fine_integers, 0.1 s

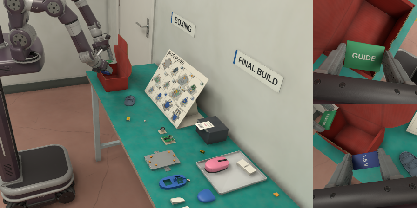R 466 -156 969, 57 51 -64, 66 -75 -1, 51. L 520 47 934, 20 -43 -88, -94 -34 -4, 74. Base. Camera 61 -1666 1698, 38 77 -52, 91 -40 6
46595,-15605,96853,-24323,-9210,-11288,5130,52019,4731,93429,23151,-16349,6114,7424,0,0,0

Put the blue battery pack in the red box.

46562,-15602,96876,-24311,-9216,-11284,4861,53035,2207,92677,22603,-17749,4798,7163,1,4,1
